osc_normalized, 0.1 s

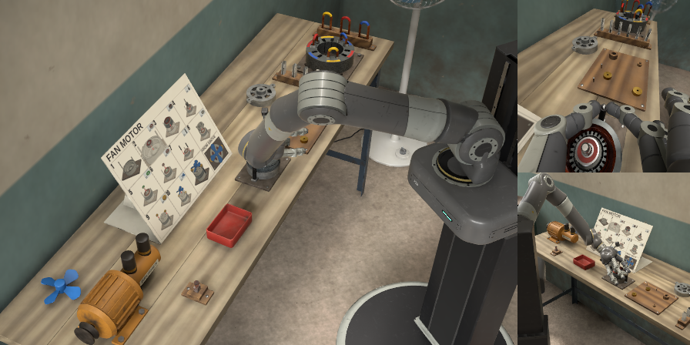R 315 -532 85, -48 -67 -57, -83 56 4, 7, tips 0 -17 176, 30 98 175, 0 13 178, -30 95 176. Base. Camera 1038 910 1442, -31 -66 -68, -90 43 -1

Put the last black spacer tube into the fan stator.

[0.000, 0.000, -0.004, 0.000, 0.000, 0.000, 1.00, 0.000, 0.000, 0.000, 0.000, 0.000, 0.000, 0.000, 0.000, 0.000, 0.000, 0.000, 0.000, 0.000, 0.000, 0.000]
